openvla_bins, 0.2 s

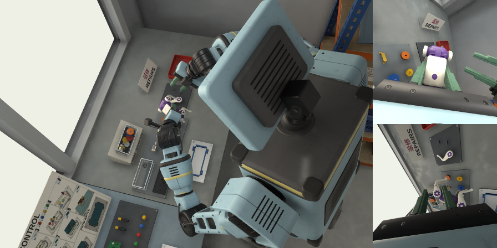R -36 -156 1403, -49 35 80, 83 47 30, 34. L -66 -56 1430, 0 -52 85, 50 -74 -45, 41. Base. Camera 1397, -10 -44 -89

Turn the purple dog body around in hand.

125 133 135 114 147 161 79 123 125 125 125 99 149 73 128 128 128
